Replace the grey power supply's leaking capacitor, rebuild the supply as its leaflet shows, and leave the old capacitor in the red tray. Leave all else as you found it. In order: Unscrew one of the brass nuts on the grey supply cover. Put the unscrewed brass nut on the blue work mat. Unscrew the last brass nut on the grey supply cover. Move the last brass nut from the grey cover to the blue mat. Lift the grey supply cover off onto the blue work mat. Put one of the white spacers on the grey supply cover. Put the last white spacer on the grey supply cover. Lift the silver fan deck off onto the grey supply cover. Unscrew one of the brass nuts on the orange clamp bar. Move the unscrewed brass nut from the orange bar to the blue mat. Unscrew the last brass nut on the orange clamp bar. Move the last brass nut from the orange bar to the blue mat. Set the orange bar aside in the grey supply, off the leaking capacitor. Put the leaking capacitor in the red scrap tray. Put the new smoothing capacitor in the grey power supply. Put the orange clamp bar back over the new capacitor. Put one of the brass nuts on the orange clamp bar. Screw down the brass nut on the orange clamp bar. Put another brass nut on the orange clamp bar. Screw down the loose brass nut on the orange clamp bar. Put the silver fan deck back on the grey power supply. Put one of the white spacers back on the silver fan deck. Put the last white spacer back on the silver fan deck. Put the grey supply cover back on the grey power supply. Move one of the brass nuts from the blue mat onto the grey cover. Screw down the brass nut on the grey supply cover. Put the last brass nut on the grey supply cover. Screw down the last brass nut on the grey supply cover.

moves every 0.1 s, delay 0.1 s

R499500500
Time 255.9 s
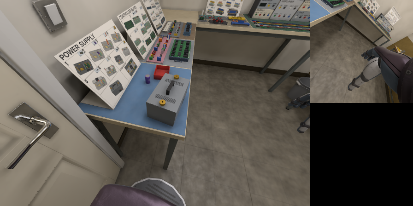C551 R604570300500600500545500590081t513490603i518589604m503590605r489590602l476588586e613531214 E527550

hold
Ri501500500r500491501l500498501
Rm501500500r500464495l502480506
Ri502500500m502500500r502446473l505455497
Rr502455456l506448474
Rl504466460
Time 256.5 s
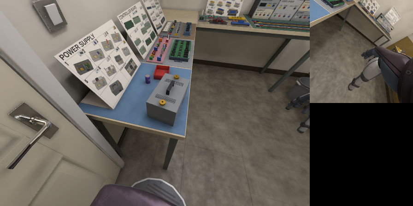C551 R604571300500600500545500589081t513490603i519589604m505590605r490544589l479556590e613531214 E527550

Rr501496480l502488467
Rl500499487
Rt500501500i500499500m500499500r500501495l500500495
Rt500512501i500485501m500488500
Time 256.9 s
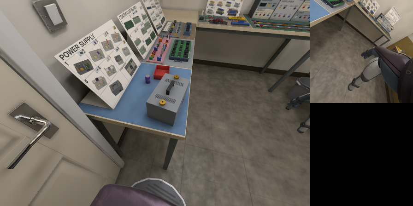C551 R604571300500600500545500589081t513489603i520589604m505590605r492533559l482532552e613531214 E527550

hold
Rt500514501i500487500m500488500
Rt500512500i500489500m500488500
Rt500513500i500488500m500488500
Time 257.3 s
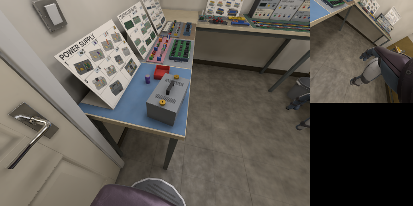C551 R604571300500600500545500590059t513503605i520573605m505577605r492534555l482532550e613531214 E527550

Rt500513500i500489500m500488500
Rt500505500i500495500m500493500
Rt500503500i500497500m500495500
Rt500503500m500496500
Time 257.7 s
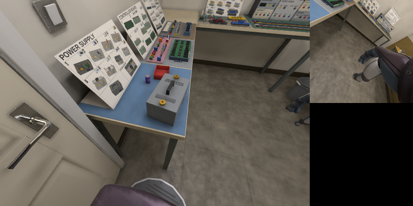C551 R604571300500600500545500590035t513515605i520562605m505564605r492534555l482532550e613531214 E527550

R498499500t500505499i500496499m500497499
Rt501519495i499490498m500491497r500500498l501501498
Rt500507499i500496500m500496499r500500499l500501500
R498499500t500497501i500503501m500501501r500500501
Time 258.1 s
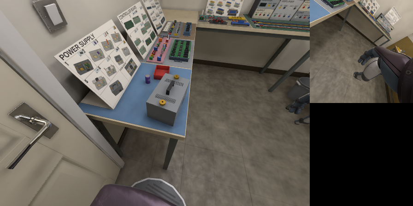C551 R604570300500600500545500589019t513525603i519556604m505557604r492534554l482533549e613531214 E527550

Rl500500501
Rr500500501
hold
R497501502499502501500
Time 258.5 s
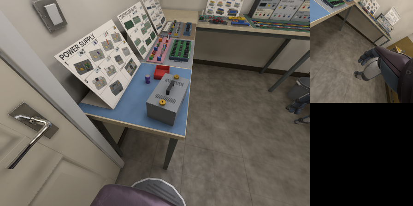C551 R604570300500600500545500590029t513519604i520560606m505560605r492534556l482533550e613531214 E527550

R494503504498508502500e498491509
R490505505497515503500e495481516
R489505506497522503500e492473521
R492504504497527502500e487467525
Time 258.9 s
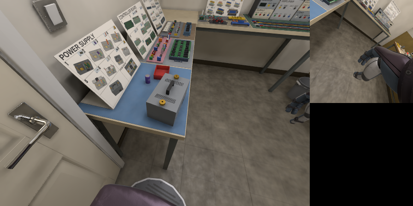C551 R601572301497600497556504583029t513518605i520561606m505560605r492534556l482533550e612524220 E527550

R497503502498531500500e484464524
R503499499500532498500e481465521
R506496497502528496500e482470516
R507496496502522495500e485478511
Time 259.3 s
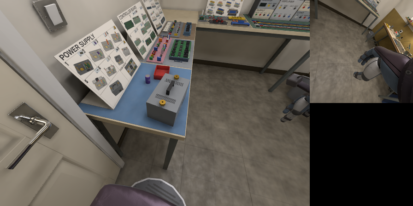C551 R601573302496600498585505553029t513518605i520561606m505560605r492534556l482533550e605511228 E527550

R504497497502513496500e491487506
hold
hold
hold
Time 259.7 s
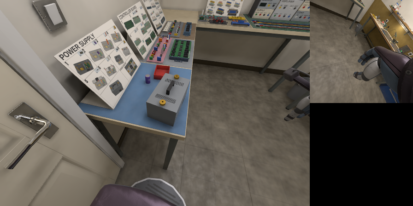C551 R603572301500600500592500539029t513518605i520561606m505560605r492534556l482533550e603507229 E527550

B500499501
B500497506
B501494515
B501491524
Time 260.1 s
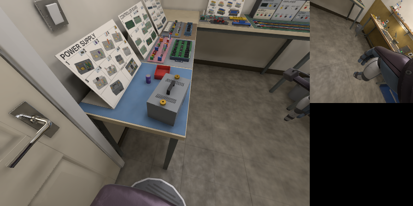C551 R603571301500600500592500539029t513518605i520561606m505560605r492534556l482533550e603507230 E527550

B502487532
B502483540
B503480548
B503478555
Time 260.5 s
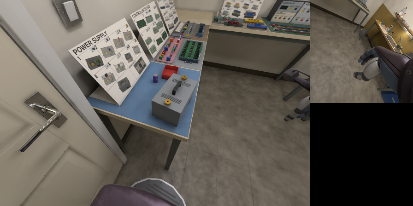C551 R603572301500600500592500539029t513518605i520561606m505560605r492534556l482533550e602508228 E527550

B503475560
B504473566
B505471571
B505469577
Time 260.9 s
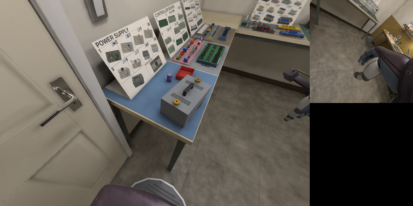C551 R603571301500600500592500539029t513518605i520561606m505560605r492534556l482533550e603507230 E527550

B505467580
B506467581
B506466583
B506467582
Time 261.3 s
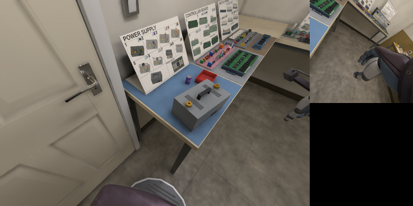C551 R603572301500600500592500539029t513518605i520561606m505560605r492534556l482533550e602507230 E527550

B505466583
B505467581
B505468578
B505470574
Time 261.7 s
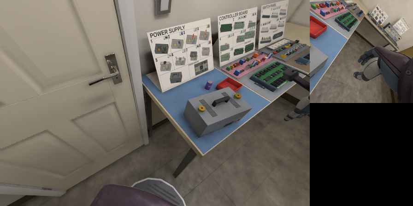C550 R603572301500600500592500539029t513518605i520561606m505560605r492534556l482533550e602507230 E527550

B505471572
B504473567
B504475561
B503478553
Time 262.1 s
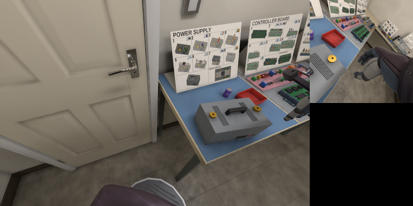C551 R603572301500600500592500539029t513518605i520561606m505560605r492534556l482533550e602507230 E527550

B503480547
B502484539
R499499500 B501488531
B501491522
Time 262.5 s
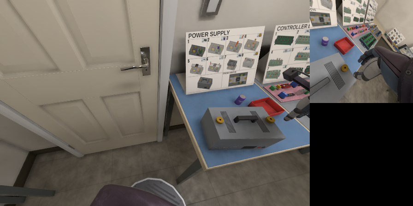C551 R603572301500600500592500539029t513518605i520561606m505560605r492534556l482533550e602507230 E527550

B501494514
hold
hold
hold
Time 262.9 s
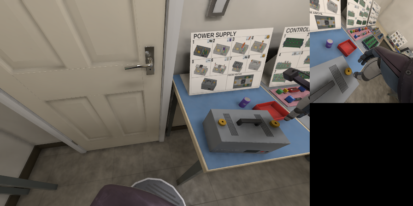C551 R603572301500600500592500539029t513518605i520561606m505560605r492534556l482533550e602507230 E527550

hold
hold
E498500
E483499
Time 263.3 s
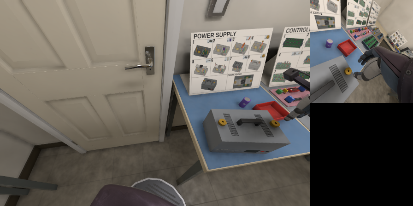C551 R603572301500600500592500539029t513518605i520561606m505560605r492534556l482533550e603507229 E527550

E455496
E421494
E390491
E368489
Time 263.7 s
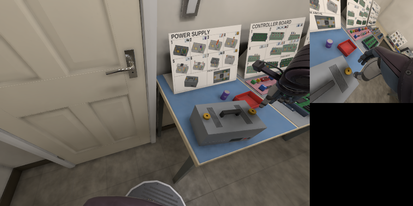C549 R581572326500600500578500563029t513518605i520561606m505560605r492534556l482533550e599508257 E511549

E360489
E366489
E387491
E419493
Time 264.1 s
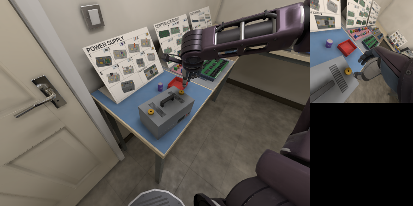C547 R524573353500600500537500593029t513518605i520561606m505560605r492534556l482533550e574509302 E482547

hold
hold
hold
hold
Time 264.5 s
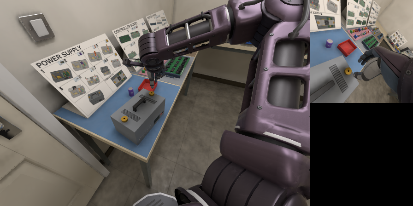C546 R497573354500600500516500599029t513518605i520561606m505560605r492534556l482533550e557509316 E469546

hold
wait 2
R498505498500505500500
R497511498500511500500
R495517498500517499500
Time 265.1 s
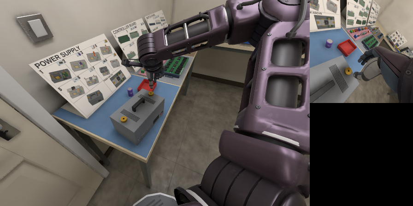C546 R497574354499600500520500598029t513518605i520561606m505560605r492534556l482533550e554509317 E469546

R495520497500520499500
R495521497500518500500e472498506
R496519497500513500500e475495502
R498515498500507500500e482497501
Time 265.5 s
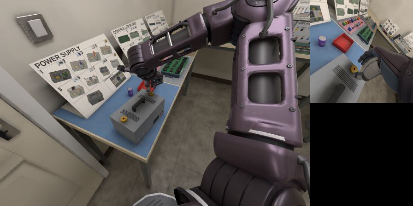C546 R495582353500600500543500590029t513518605i520561606m505560605r492534556l482533550e544508319 E469546

R499512499500503500500
R500507499
R500502499
hold
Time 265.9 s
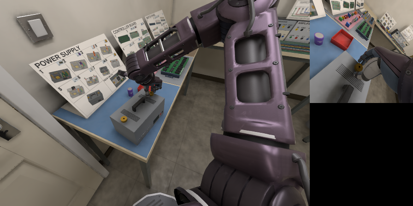C546 R495586353500600500547500588029t513518605i520561606m505560605r492534556l482533550e542509320 E469546

hold
hold
Rt500506500i500494500m500495500
R500500499500499500500
Ri500494500m500495500
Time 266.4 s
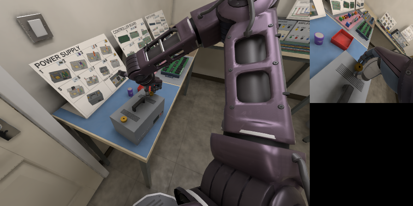C546 R495586353500600500546500589022t513522605i520557606m505557605r492534556l482533550e542509320 E469546

R499499499501498500500t500505500i500498500m500495500
R499499499t500499500m500495500
R499499499500498500500t500504499i500496499m500498499
Rt501513496i499491498m500494497r500500498l500500499
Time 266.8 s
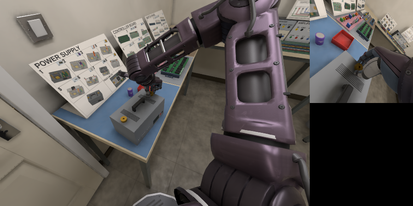C546 R495586354500600500545500589020t513523605i520556606m505554606r492534556l482533550e542509320 E469546

R499500498500499500500t502518494i499489497m500492496l501500498
R499499498500499500500r500500497
R499499499500498500500t502517495m500491497l501500498
R499499499500493500500i498490497r500500498l500500498
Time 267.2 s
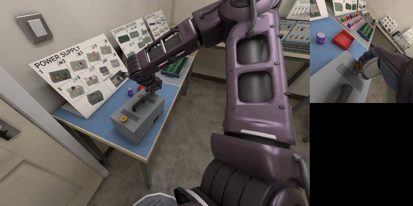C546 R495586353500600500543500590017t513525604i521554606m505554605r492534553l483533548e543509320 E469546

R499499499500488500500t502518494m499491496r500500498l500500498
R499499498500480500500i498489497r500500498l500500498
R499499498500474500500t502519493i498488496m499490496r500500498e532516502
R499500498500466500500t501520493m500491496r500500498l500501498e546532504
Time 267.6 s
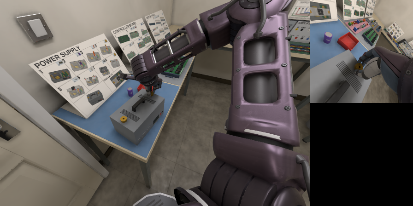C546 R495586353500600500519500598016t514525604i520554606m504554605r492534551l482533546e550511320 E469546

R499500499500460501500t501521492i498487495m500489495r500500498e553545503
R499499499500453501500t501522491i498486495r500501498l500501498e555553498
R499499498501449500500e550554494
R500499499501447500500t502522491i498487496r500501499l500501499
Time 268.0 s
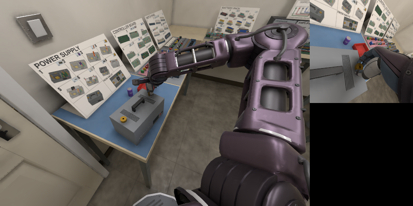C546 R494586353500600499459501591015t512526604i520553605m504554605r492534548l482534543e570530320 E469546

R500499499501447500500
R499499499500448500500
R499499499500448500500r500501499
R499499499500447500500
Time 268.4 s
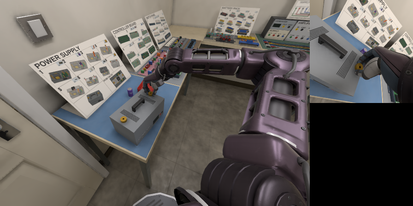C546 R495587353501600499410501543015t513525604i520553606m504553605r492535548l482535543e576537317 E469546

R499499499501447501500
R499499498501446501500e478504515
R499499498500445501500
R499499498500448500500
